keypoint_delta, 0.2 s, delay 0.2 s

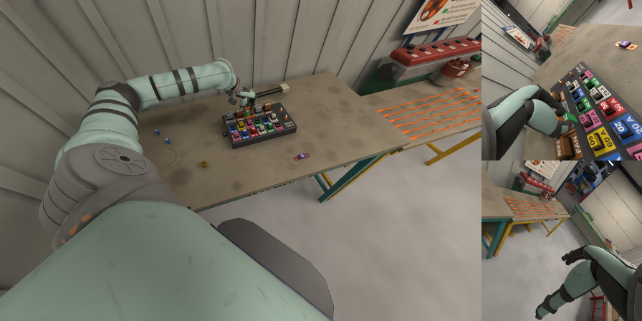R 580 197 -67, 0 100 0, 87 0 50, 81, tips 13 -10 103, 18 89 104, 3 90 105. L 17 448 535, 0 100 0, -87 0 -49, 5, tips 13 -25 104, 13 -48 106, 5 -38 53. Base. Camera 556, -3 84 54, 100 3 0

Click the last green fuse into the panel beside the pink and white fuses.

R500500500501500500500500500 L541511503503501507497501494t501486496i502514495m500500500 B500500500
